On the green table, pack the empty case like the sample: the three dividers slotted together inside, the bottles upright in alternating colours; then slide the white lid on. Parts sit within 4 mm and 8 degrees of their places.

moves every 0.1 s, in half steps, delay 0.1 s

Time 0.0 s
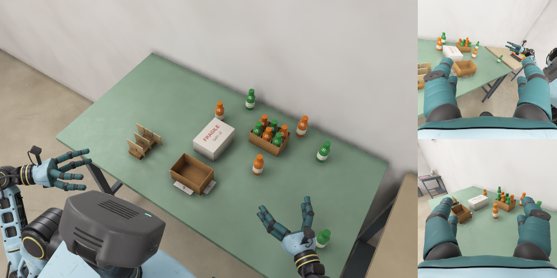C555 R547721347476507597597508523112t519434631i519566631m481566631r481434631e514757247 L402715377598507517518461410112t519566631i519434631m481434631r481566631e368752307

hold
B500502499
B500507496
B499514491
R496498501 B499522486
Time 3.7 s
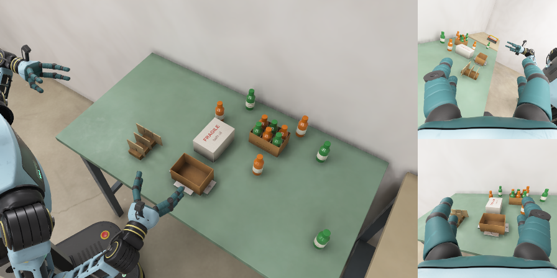C555 R458721366534507594594508465112t519435631i519565631m481565631r481435631e376757301 L355715471591507459465461415112t519565631i519435631m481435631r481565631e288752431

Rt500512500 L564522496512506505500t500488500i500512500m500512500r500488500
Rt500511500i500489500m500489500r500511500 L587530495515508508500t500489500i500511500m500511500r500489500
Rt500511500i500490500m500490500r500510500 L605538495519508510500t500489500i500511500m500511500r500489500
Rt500511500i500489500m500489500r500511500 L615542495522510510500t500489500i500511500m500511500r500489500
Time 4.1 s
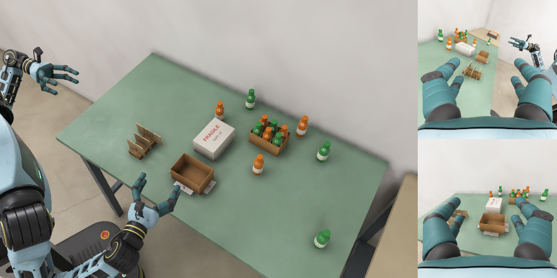C555 R458721366534507594593508465084t519451631i519551632m481551632r481449632e376757300 L368720470588514455462466414084t519549631i519449631m481449631r481551631e291753437

Rt500511500i500489500m500489500r500511500 L621544495525510511500t500489500i500511500m500511500r500489500
Rt500511500i500490500m500490500r500510500 L621546492523508512500t500489500i500511500m500511500r500489500
Rt500511500i500489500m500489500r500511500 L622548490522508510500t500489500i500511500m500511500r500489500
Rt500505500i500489500m500489500r500511500 L621550485522508510500t500488500i500511500m500511500r500489500
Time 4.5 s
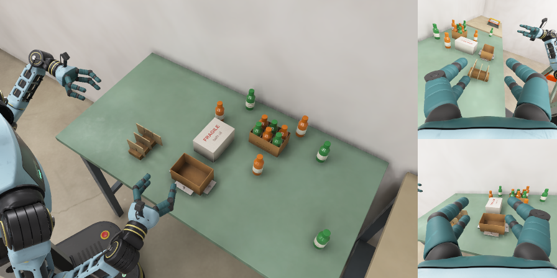C555 R458721366534507594593508465058t519465632i519539632m481539632r481461632e376757301 L389728469584525452458475413057t519535631i519462631m481462631r481538631e297752448

Rt500505499i500496499m500496499r500504499 L617552481525508511500t500488500i500512500m500512500r500488500
Ri500495499m500495499r500505499 L616554476525508511500t500487500i500512500m500512500r500488500
Rt500505499i500494499m500494499r500506499 L612558469527510511500t500487500i500513500m500513500r500487500
Rt500501500i500497500m500497500r500503500 L609560461527512511500t500494500i500513500m500513500r500487500
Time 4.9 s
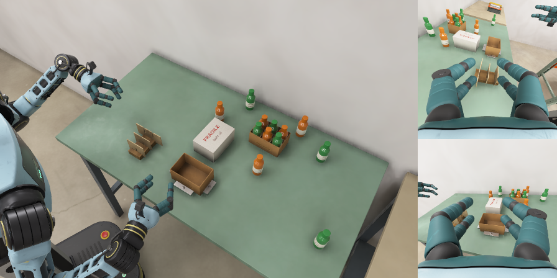C555 R458721366534507594593508465045t519470631i519531631m481531631r481469631e376757301 L410738466579536451453484413027t519519632i519476632m481476632r481524632e307751458

Rt500504499i500494499m500494499r500506499 L602566454527510511500t500496499i500506499m500506499r500494499
Rt500499500i500501500m500501500r500499500 L595570449525510511500t500498499e571504511
L585572449523508509500t500494499i500506498m500506498r500494498e570506499
Rt500498501 L572572452523508509500t500501500i500501500m500501500r500499500e563506494
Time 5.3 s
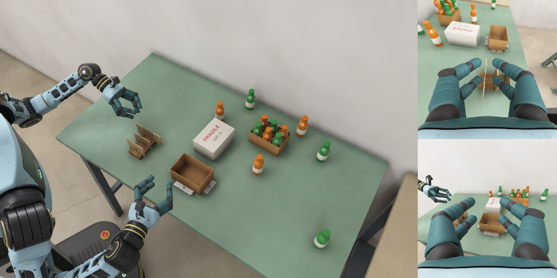C555 R459721366534507594593508465042t519471630i519529631m481529631r481471631e376757301 L427750458573548451448493415015t519514631i519483631m481483631r481517631e319751461

L551566465521508509500t500498500i500505499m500506499r500495499
L530554477518508509500t500502501i500500501m500500501r500500501
L514534488
L505518496t500501500
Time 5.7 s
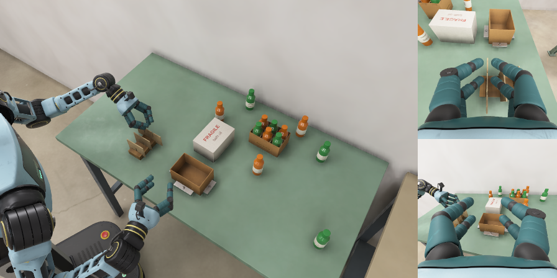C555 R459721366534507594593508465044t519470631i519530631m481530631r481470631e376757300 L434760453568557453444499417013t519515631i519485631m481486631r481515631e326751461

hold
hold
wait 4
R496498498 L496498498
hold
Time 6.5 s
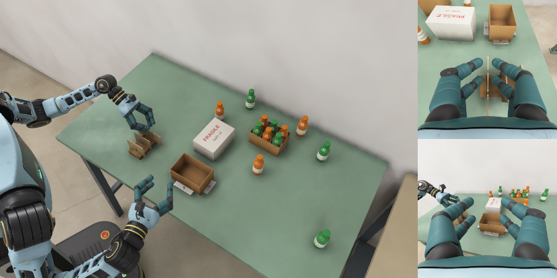C555 R458721366534507594594508465044t519470631i519530631m481530631r481470631e376757300 L434761453568557454444499417014t519515631i519485631m481485631r481515631e326751461

hold
hold
L499506498
L499516496
L499524496
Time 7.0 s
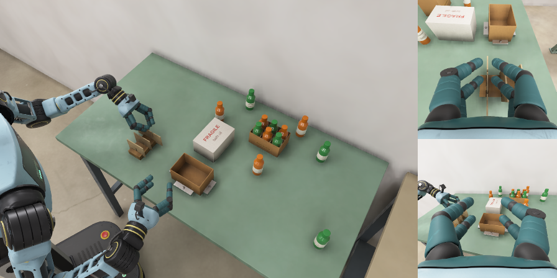C555 R458721365534507594594508465044t519470631i519530631m481530631r481470631e376757300 L434761453568557454444499417014t519515631i519485631m481485631r481515631e325752461

L499526496
L499518498
hold
hold
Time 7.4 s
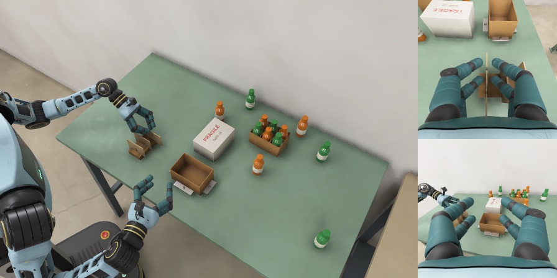C555 R458721365534507594594508465044t519470631i519530631m481530631r481470631e376757300 L434765453568557454444499417014t519515631i519485631m481485631r481515631e325752460

L497500500
hold
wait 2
Rt500512500i500489500m500489500r500511500 Lt500495500i500505500m500505500r500495500
hold
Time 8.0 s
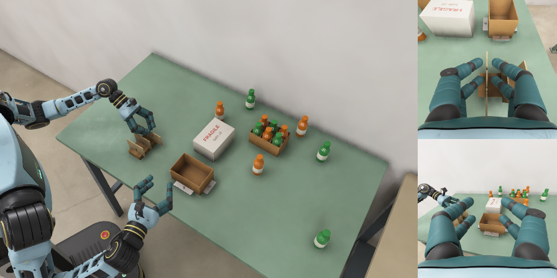C555 R458721365534507594594508465040t519473631i519528631m481528631r481472631e376757300 L434766453568557454444499417012t519514631i519486631m481486631r481514631e325752460

Rt500512500i500489500m500489500r500511500 Lt500495500i500506500m500505500r500494500
Rt500505500i500496500m500496500r500504500 Lt500495500i500506500m500506500r500494500
Rt500503500i500496500m500496500r500504500 Lt500495500i500506500m500505500r500494500
Ri500499500m500499500r500501500 Lt500495500i500505500m500505500r500495500
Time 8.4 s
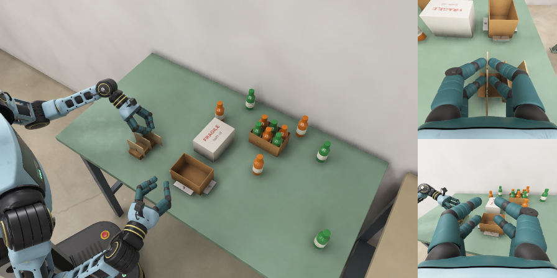C555 R458721365534507594594508465019t519484631i519519631m481519631r481481631e376757300 L434766453568557454444499417000t519507631i519493631m481492632r481508632e325752460

Rt500505498i500493498m500493498r500507498 Lt500496498i500508496m500508496r500492496
Rt500501500i500497500m500497500r500503500 Lt500495496i500510494m500511494r500489494
Rt500503499i500495499m500495499r500505499 Lt500499498i500504497m500505497r500495497
Rt500498501i500500501m500500501r500500501 Lt500499499
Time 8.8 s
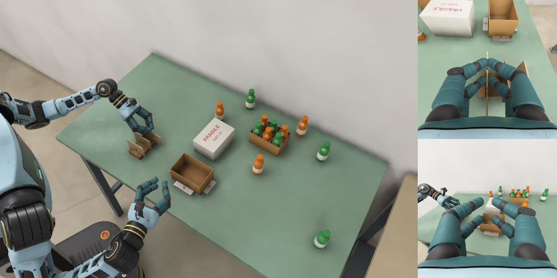C555 R458721365534507594594508465011t519487630i519514630m481514630r481486630e376757300 L434766453568557454444499417000t519507630i519494630m481492631r481507631e325752460

L499490498
L499474498
L506450492502498499500t500499500i500503499e515496506
L522426476502492499500e531496503
L542420454500488500500e551496496
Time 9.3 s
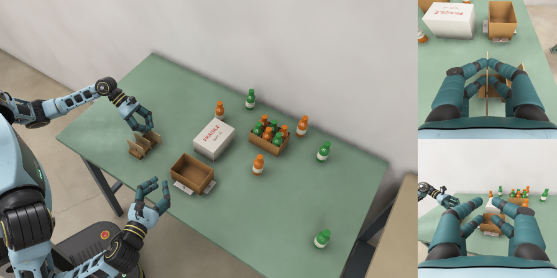C555 R458721366534507594594508465014t519485631i519515631m481515631r481485631e376757300 L435761452568557455445500417000t519507630i519494630m481492631r481508631e327751460

L563428432500486500500e572496487
L579444413500488500500t500498499e586498475
L588458406500490500500e593496464
L593470402499490498500e595492457
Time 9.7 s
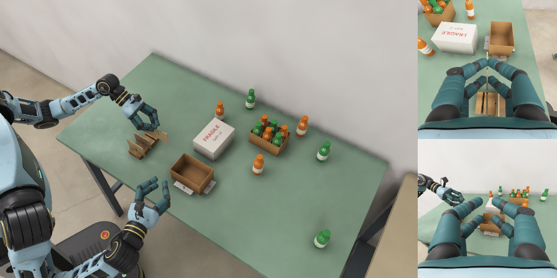C555 R458721365534507594593508465014t519485631i519515631m481515631r481485631e375757301 L446749441571558460451500413000t519507630i519494631m481492631r481508631e340751457

L593476402500490497500e591488450
L591480400502488499500e590484446
L591480400502488499500e589478441
L590488402500488500500e584474438
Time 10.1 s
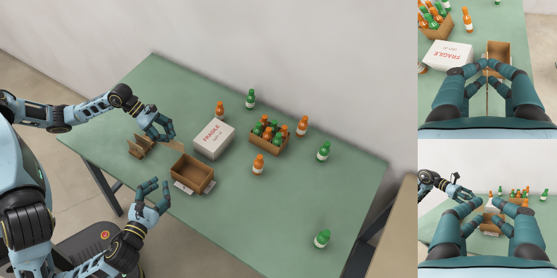C555 R458721365534507594593508465014t519485631i519515631m481515631r481485631e375757300 L462745425573558464456500410000t519507630i519494631m481492631r481508631e356748449

L588498406500488497500e574470436
L571512423500490497500e554474449
L546526449500492497500e529482476
L521530475499494498500e510492497
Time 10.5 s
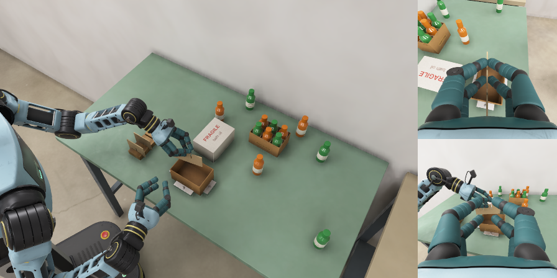C555 R459721365534507594593508465014t519485631i519515631m481515631r481485631e375757301 L477746410575558469462500408000t519507630i519494631m481492631r481508631e367744440

L506522492
L499512498500498500500
hold
L497502500
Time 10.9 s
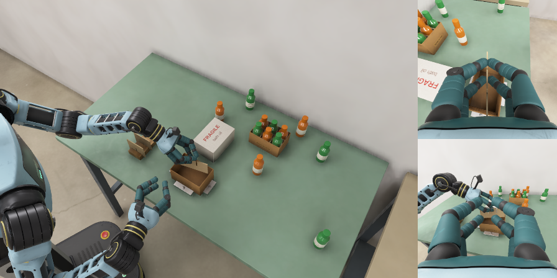C555 R458721365534507594594508465014t519485631i519515631m481515631r481485631e375757301 L479749408576558470464500407000t519507630i519494631m481492631r481508631e367743440

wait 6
L497498503
hold
hold
hold
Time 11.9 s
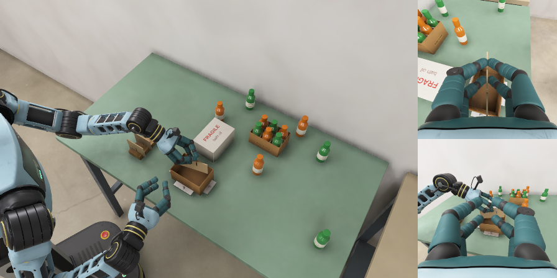C555 R458721365534507594594508465014t519485631i519515631m481515631r481485631e375757301 L479749408576558470464500407000t519507630i519494631m481492631r481508631e367743441

hold
L496502501
L496508501499500498500
L496512501
L497512500
L497514500
